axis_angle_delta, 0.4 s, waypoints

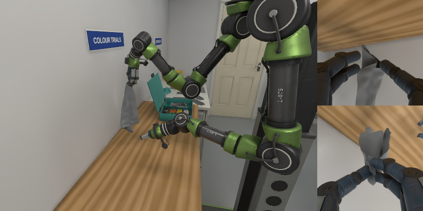R 614 -109 1262, 17 4 -98, -68 72 -9, 0, tips 0 -5 141, 12 8 144, -12 7 144. L 490 27 1019, 63 -53 -57, 65 76 0, 29, tips 0 24 145, 12 -23 147, -12 -23 146. Base. Camera 283 736 1494, 19 -90 -38, -98 -20 0

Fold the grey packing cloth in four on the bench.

right position: 0.6 -3.0 -0.3; rotation: 0.23 -0.33 -0.92 11.0; thumb: 0.0 1.2 -0.6; index: 0.0 -1.0 -0.4; middle: 0.0 -0.9 -0.5
left position: -0.1 -4.1 -0.5; rotation: -0.02 0.03 1.00 3.5; gripper: 3.0; thumb: 0.0 0.0 0.0; middle: 0.0 -0.1 0.0
base: 0.0 0.0 0.0
